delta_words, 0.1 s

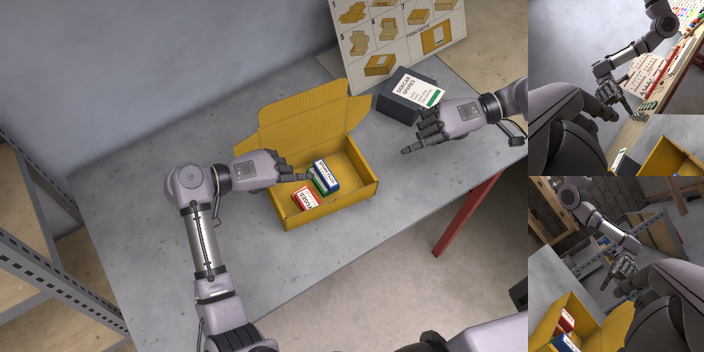R 271 843 553, -63 77 8, -73 -55 -41, 72, tips 15 -13 123, 26 105 124, 5 43 74, -11 40 66, -27 37 59. L -24 842 477, 51 77 38, -83 56 0, 72, tips 15 13 123, 26 -105 125, 5 -43 74, -11 -40 66, -27 -38 60. Base. Camera 1028, -7 86 50, 100 8 0

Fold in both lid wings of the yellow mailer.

R up 1 away 1 tipaway 0 open 1t500500500i500500500m500500500r500500500l500500500 L away 1 close 1t500500500i500500500m500500500r500500500l500500500 B521487550
